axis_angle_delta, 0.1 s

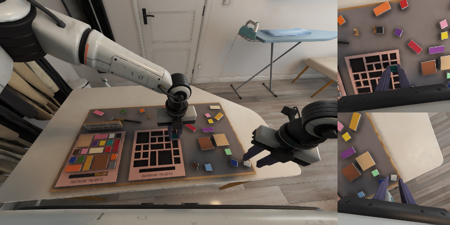R 283 -317 863, 0 0 -100, -52 -86 0, 36. L 388 -25 859, 0 0 -100, 9 -100 0, 24. Base. Head 0 50. Camera 147 0 1304, 64 0 -77, 0 -100 0

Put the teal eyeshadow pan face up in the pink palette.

right position: 0.0 0.0 0.0
left position: 0.2 2.3 -0.3; rotation: 0.95 0.30 -0.04 0.3; gripper: 1.8
